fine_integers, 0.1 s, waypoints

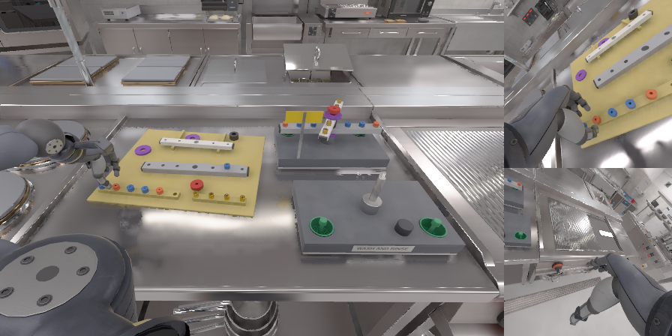R 458 -328 350, 0 0 -100, 100 0 0, 96, tips 15 -12 123, 21 106 124, 4 106 125, -13 107 122, -28 104 102. L 235 667 58, 0 0 -100, -76 -65 0, 19, tips 15 -23 124, 15 -71 125, 6 -43 74, -10 -40 66, -21 -39 59. Base. Head 41 39. Camera 114 57 501, 58 51 -64, 66 -75 0
45819,-32842,35025,-22214,-22207,2,9600,1493,-1202,12307,2112,10564,12424,394,10632,12533,-1255,10667,12163,-2815,10435,10223,23470,66656,5752,-28505,13197,16,1945,1548,-2262,12397,1516,-7091,12532,648,-4323,7422,-965,-4032,6570,-2145,-3879,5933,0,0,0,7232,6889

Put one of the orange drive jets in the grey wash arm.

45786,-32853,35037,-22215,-22210,-5,9600,1492,-1200,12307,2113,10562,12425,393,10631,12533,-1256,10666,12164,-2815,10434,10224,23524,66555,4142,-28395,13400,91,1301,1548,-2612,12397,1516,-6641,12532,568,-4383,7458,-967,-4032,6572,-2153,-3883,5870,2,0,-4,7161,6893
